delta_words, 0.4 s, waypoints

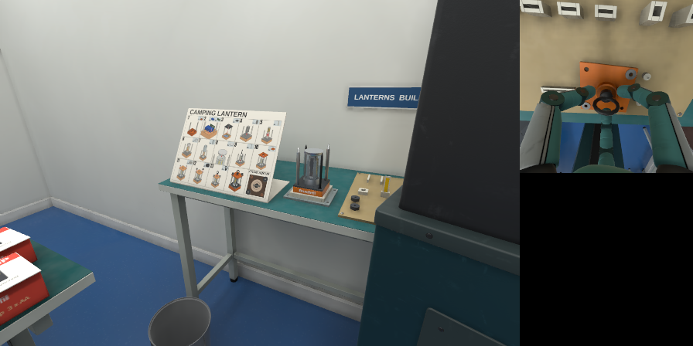R 456 331 578, 0 100 0, 58 0 -81, 39, tips 0 -28 152, 24 14 152, -24 14 152. Base. Camera 370, -1 35 94, 100 2 0

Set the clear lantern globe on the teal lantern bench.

R up 54 open 7t500496500i503501500m497502500 B500500500
